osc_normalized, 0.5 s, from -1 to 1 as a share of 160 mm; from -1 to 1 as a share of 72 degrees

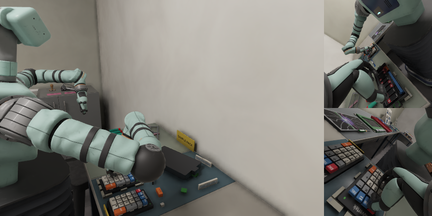R 333 -215 830, 6 -15 -99, -98 19 -9, 17, tips 14 19 91, 14 59 92, 6 37 61. L 362 198 954, 0 0 -100, 14 99 0, 17, tips 14 -19 91, 14 -60 92, 5 -37 62. Base. Camera 22 -784 1297, 64 71 -30, 75 -67 2

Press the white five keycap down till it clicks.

[0.013, 0.001, -0.108, 0.000, -0.011, 0.007, 0.56, 0.000, 0.000, 0.000, -0.003, 0.006, -0.004, 0.000, 0.000, 0.010, -0.005, 0.004, 0.001, 0.000, 0.000, 0.000, 0.58, 0.000, 0.000, 0.000, 0.000, 0.000, 0.000, 0.000, 0.000, 0.000, 0.000, 0.000, 0.000]
